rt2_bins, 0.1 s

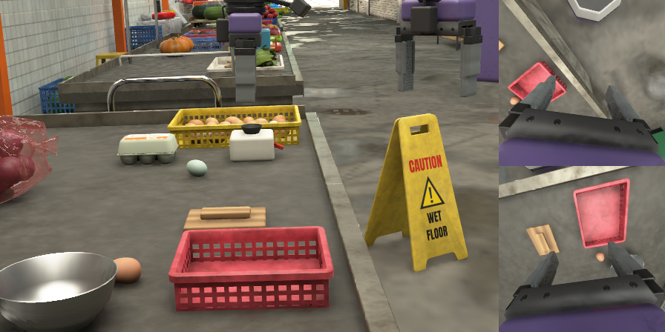R 634 -274 997, 3 -2 -100, 71 71 1, 94. L 501 -9 1008, 0 0 -100, 0 100 0, 94. Camera 1403 554 1155, -66 -71 -24, -72 69 -4

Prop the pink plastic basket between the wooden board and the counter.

0 128 128 119 128 128 128 0 128 128 118 128 128 128 0
